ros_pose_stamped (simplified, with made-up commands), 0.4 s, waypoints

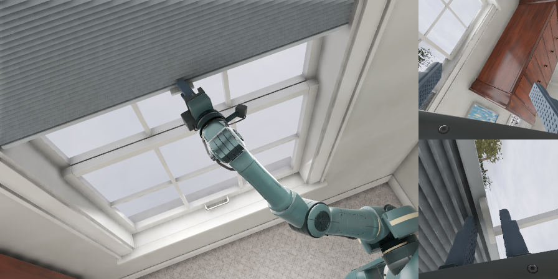R 470 -637 1599, 19 -97 -16, -4 16 -99, 29. L 371 251 1443, 47 -68 -56, 65 70 -30, 110. Camera 505 -84 2299, -6 -49 -87, -94 33 -12
right_pose: {position: {x: 0.4698, y: -0.6370, z: 1.5990}, orientation: {x: -0.078, y: 0.759, z: -0.644, w: 0.058}}
right_gripper: {position: 0.0287}
left_pose: {position: {x: 0.3712, y: 0.2511, z: 1.4432}, orientation: {x: 0.255, y: 0.845, z: -0.292, w: 0.369}}
left_gripper: {position: 0.1100}

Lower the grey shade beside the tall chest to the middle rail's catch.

right_pose: {position: {x: 0.4704, y: -0.6365, z: 1.5986}, orientation: {x: -0.076, y: 0.758, z: -0.645, w: 0.061}}
right_gripper: {position: 0.0000}
left_pose: {position: {x: 0.3712, y: 0.2512, z: 1.4432}, orientation: {x: 0.255, y: 0.845, z: -0.292, w: 0.369}}
